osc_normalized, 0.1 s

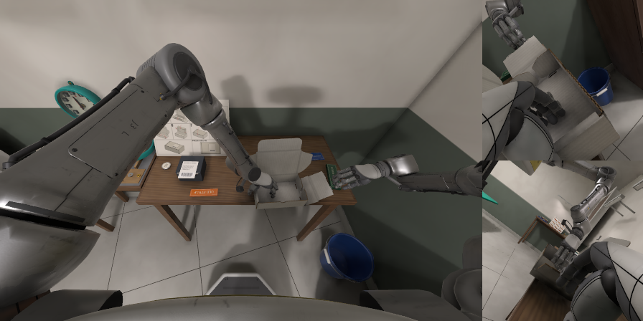R 514 -445 868, -3 52 -85, -5 85 52, 52, tips 13 15 134, 25 84 136, 6 83 135, -11 83 131. L 502 -94 820, 1 3 -100, -2 100 3, 87, tips 10 2 134, 25 -104 136, 7 -100 135, -11 -104 132. Base. Head 0 49. Camera 132 -3 1479, 66 0 -75, 0 -100 0

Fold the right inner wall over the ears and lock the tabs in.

[0.005, 0.054, -0.025, 0.031, 0.001, 0.008, 0.10, 0.001, 0.009, 0.000, 0.000, 0.000, 0.000, 0.000, 0.000, 0.000, 0.000, 0.000, 0.000, 0.000, 0.000, 0.000, 0.000, 0.000, 0.000, -0.71, 0.000, 0.000, 0.000, 0.000, 0.000, 0.000, 0.000, 0.000, 0.000, 0.000, 0.000, 0.000, 0.000, 0.000, 0.000, 0.000, 0.000]
